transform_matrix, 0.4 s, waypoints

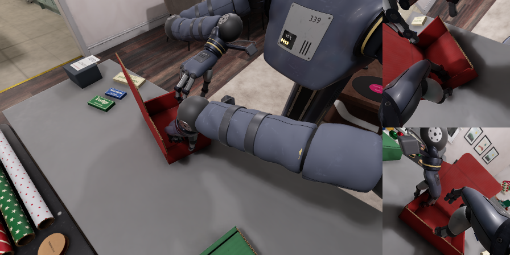R 440 -70 143, 31 6 -95, 93 21 31, 73, tips 15 3 124, 24 91 125, 6 91 125, -10 40 66, -21 39 59. L 506 15 41, -1 15 -99, -5 99 15, 17, tips 15 -34 123, 24 -65 125, 7 -67 125, -10 -43 57, -22 -41 52. Base. Camera 644 337 526, -28 -59 -75, -88 47 -5
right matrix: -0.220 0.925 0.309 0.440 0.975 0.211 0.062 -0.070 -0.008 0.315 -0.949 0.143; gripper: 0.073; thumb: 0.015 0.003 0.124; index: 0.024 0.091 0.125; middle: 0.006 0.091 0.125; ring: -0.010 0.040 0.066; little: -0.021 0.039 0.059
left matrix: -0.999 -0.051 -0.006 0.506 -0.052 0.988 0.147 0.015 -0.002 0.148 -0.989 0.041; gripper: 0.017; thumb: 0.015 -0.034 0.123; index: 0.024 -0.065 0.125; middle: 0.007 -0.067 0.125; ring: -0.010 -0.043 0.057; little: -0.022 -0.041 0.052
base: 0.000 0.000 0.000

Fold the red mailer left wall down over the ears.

right matrix: -0.093 0.936 0.338 0.433 0.996 0.090 0.026 -0.054 -0.006 0.339 -0.941 0.143; thumb: 0.015 0.002 0.125; index: 0.024 0.090 0.125; middle: 0.007 0.090 0.126; ring: -0.010 0.040 0.065
left matrix: -0.999 -0.051 -0.009 0.506 -0.052 0.989 0.137 0.017 0.002 0.137 -0.991 0.039; gripper: 0.002; thumb: 0.018 -0.058 0.113; index: 0.022 -0.051 0.120; middle: 0.005 -0.053 0.119; little: -0.022 -0.041 0.051
base: 0.000 0.000 -0.001
